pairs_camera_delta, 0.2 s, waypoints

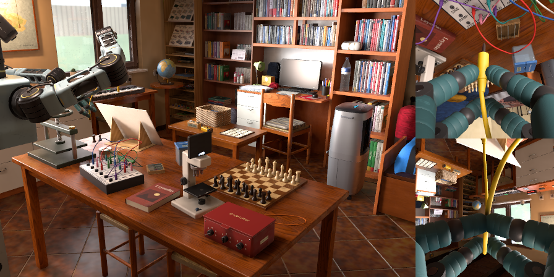R -439 -372 1774, -9 22 97, -99 3 -10, 0, tips 19 -4 109, 19 7 109, -19 7 129, -19 -7 129. L -552 -125 1800, 63 70 33, -10 -35 93, 4, tips 19 8 130, 19 -13 131, -19 -5 130, -19 5 130. Base. Camera 1538, 0 -95 -30

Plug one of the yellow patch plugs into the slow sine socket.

R: position x=+1 y=+0 z=+0 rotation rx=+0.1 ry=+0.4 rz=+0.3 grip=+1 thumb thumb_x=+0 thumb_y=+14 thumb_z=-12 index index_x=+0 index_y=-21 index_z=-22 middle middle_x=+0 middle_y=-3 middle_z=-1 ring ring_x=+0 ring_y=+4 ring_z=-1 | L: position x=+1 y=+0 z=+0 rotation rx=+0.0 ry=+0.0 rz=+0.1 grip=-4 thumb thumb_x=+0 thumb_y=-14 thumb_z=-7 index index_x=+0 index_y=+24 index_z=-12 middle middle_x=+0 middle_y=+20 middle_z=-12 ring ring_x=+0 ring_y=-20 ring_z=-12 | base forward=-14 left=+16 turn_left=-2.8
